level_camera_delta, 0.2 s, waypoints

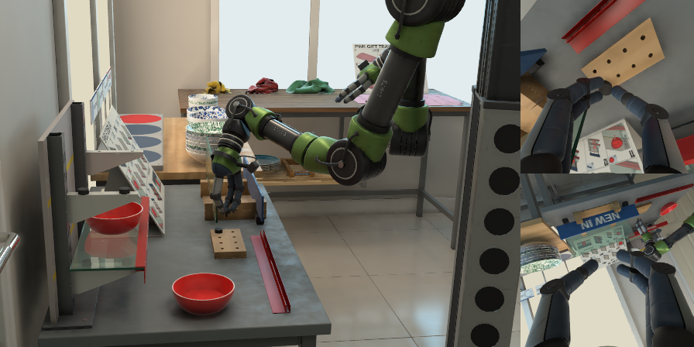R 255 327 1988, -74 53 -41, 29 -31 -91, 25, tips 0 -22 145, 12 21 146, -12 20 146. L -74 538 1574, -1 100 1, -53 0 -85, 11, tips 0 14 145, 12 -13 147, -12 -13 146. Base. Camera 591, 1 28 96, 100 -2 0

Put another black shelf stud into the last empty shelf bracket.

R500500500500500500501t500500500i500500500m500500500 L465449478500500502489t500496499i500504499m500503499 B500500500
